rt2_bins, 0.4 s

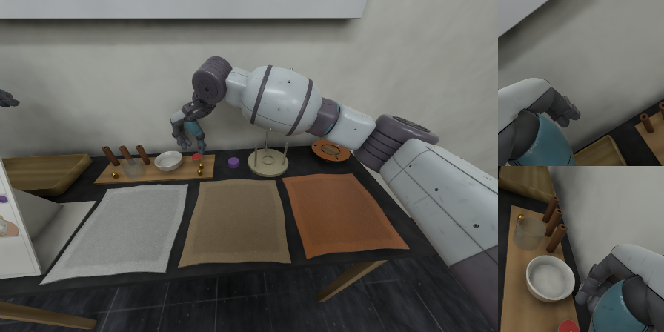R 754 147 76, 0 0 -100, 57 82 0, 50, tips 21 23 153, 30 93 155, 6 93 154. L 659 557 259, 0 0 -100, -100 0 0, 119, tips 21 13 152, 30 -130 154, 6 -130 154. Base. Head -5 42. Camera 262 -8 412, 74 -6 -67, -9 -100 0

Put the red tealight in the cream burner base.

0 128 128 126 128 128 128 147 128 128 128 128 128 128 128 128 128 128 128 128 128 128 128 0 128 128 128 128 128 128 128 128 128 128 128 128 128 128
